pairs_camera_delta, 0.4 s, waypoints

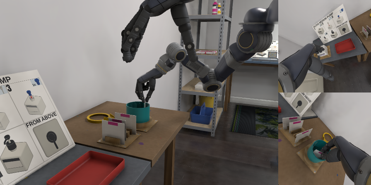R 25 28 1046, -7 98 21, -99 -9 6, 0, tips 15 40 125, 24 52 126, 7 54 125, -10 41 60, -22 40 55. L 41 -70 456, 0 97 25, 99 4 -14, 96, tips 15 12 123, 21 -106 124, 4 -106 125, -13 -107 122, -28 -104 102. Base. Camera 399, 0 -97 -24

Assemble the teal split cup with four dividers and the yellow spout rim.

R: position x=+0 y=+25 z=+6 rotation rx=+0.1 ry=+0.1 rz=+0.0 thumb thumb_x=+1 thumb_y=+6 thumb_z=-2 index index_x=-1 index_y=-3 index_z=-1 middle middle_x=+0 middle_y=-3 middle_z=-2 ring ring_x=+0 ring_y=+0 ring_z=+0 little little_x=+0 little_y=-1 little_z=+0 | L: position x=+0 y=+0 z=+0 rotation rx=+0.0 ry=+0.0 rz=+0.1 | base forward=+0 left=+0 turn_left=+0.0
